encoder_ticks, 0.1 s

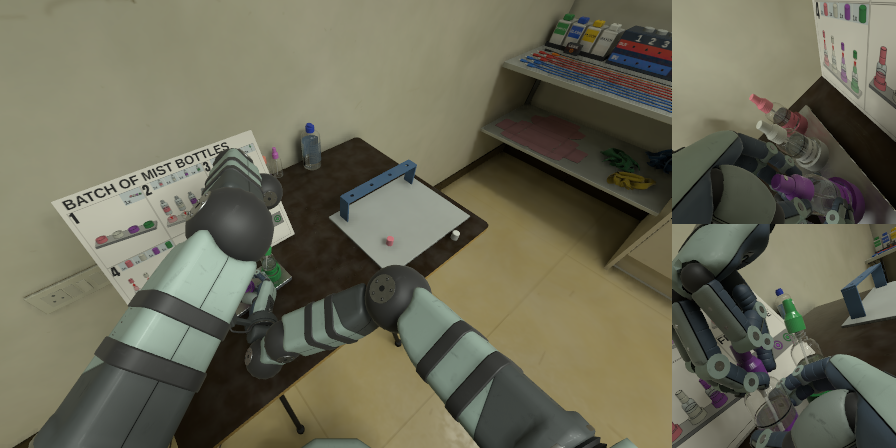R joints 78 -21 48 75 15 78 44, 494 217 55, 56 79 -25, 82 -57 0, 25, tips 13 20 105, 20 57 105, 4 58 105, -8 37 46. L joints 105 -23 -46 59 -79 -66 -156, 492 212 102, 0 0 -100, 76 -65 0, 11, tips 13 -26 104, 21 -53 105, 5 -46 105, -8 -37 47. Torso joints 664. Base. Head 0 48. Camera 134 2 659, 67 0 -75, 0 -100 0
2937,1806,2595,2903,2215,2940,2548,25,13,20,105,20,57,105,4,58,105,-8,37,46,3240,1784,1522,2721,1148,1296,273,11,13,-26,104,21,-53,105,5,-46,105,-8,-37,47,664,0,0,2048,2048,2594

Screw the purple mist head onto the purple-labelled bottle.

2939,1806,2590,2909,2213,2942,2550,10,12,47,96,19,44,101,4,46,102,-8,36,47,3241,1784,1520,2721,1149,1299,273,0,13,-50,94,17,-36,99,5,-38,101,-8,-36,47,664,0,0,2048,2048,2594
